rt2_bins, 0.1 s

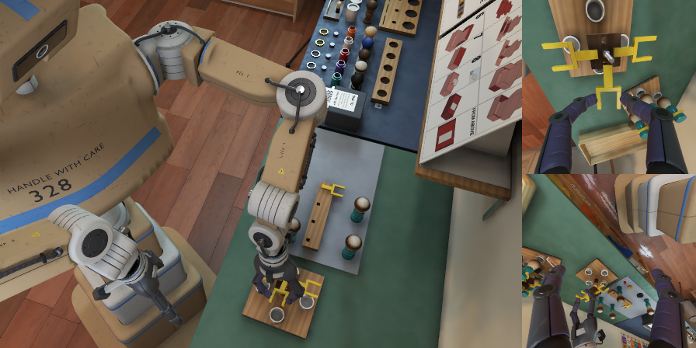R 325 1 273, 6 21 -98, -97 25 0, 126, tips 0 -74 146, 0 74 147. L 473 191 165, 28 -9 -96, 85 48 20, 30, tips 0 23 145, 0 -23 146. Base. Camera 661 -63 1151, -39 38 -84, 66 75 2

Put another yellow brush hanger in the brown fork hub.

0 128 128 128 128 128 128 0 128 128 128 128 128 128 128 128 128 128 128 128 225 128 128 128 128 128 128 128 128 128
